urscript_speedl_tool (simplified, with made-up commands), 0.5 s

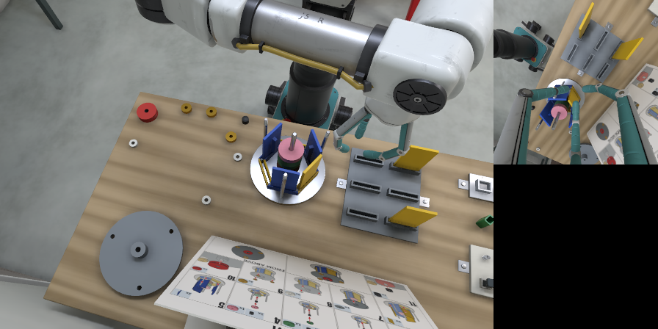R 191 555 287, -5 100 4, -25 3 -97, 31, tips 0 -22 199, 19 11 199, -19 11 199. Camera 738, -3 91 41, 100 3 0

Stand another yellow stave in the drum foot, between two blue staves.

speedl(in_tool([0.226, -0.087, 0.051, -0.05, 0.10, 0.00]), a=5)
rq_move(209)
set_thumb([0.000, 0.000, 0.000])
set_index([0.000, 0.000, 0.000])
set_middle([0.000, 0.000, 0.000])
